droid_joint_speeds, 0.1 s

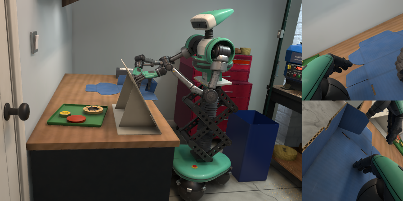R joints 56 28 -50 87 74 -69 -48, 540 -32 853, 15 2 -99, 9 100 3, 96, tips 13 -15 122, 21 104 125, 4 106 124, -12 107 122, -28 105 102. L joints 15 13 -12 122 6 -68 27, 546 136 904, 35 -23 -91, -94 -9 -34, 96, tips 14 13 122, 21 -106 124, 4 -107 125, -13 -107 122, -28 -104 102. Torso joints 238. Base. Camera 854 1798 1303, -22 -93 -28, -98 20 8

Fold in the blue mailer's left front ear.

[0.00, 0.00, 0.00, 0.01, 0.00, 0.00, 0.00, 0.06, -0.002, 0.020, 0.007, 0.000, 0.000, 0.000, 0.000, 0.000, 0.000, 0.000, 0.000, 0.000, 0.000, 0.000, 0.000, 0.62, 0.06, -0.74, -0.31, -0.33, -0.80, 0.71, 0.00, 0.000, 0.000, 0.000, 0.000, 0.000, 0.000, 0.000, 0.000, 0.000, 0.000, 0.000, 0.000, 0.000, 0.000, 0.000, -0.003, 0.000, 0.000, 0.00]
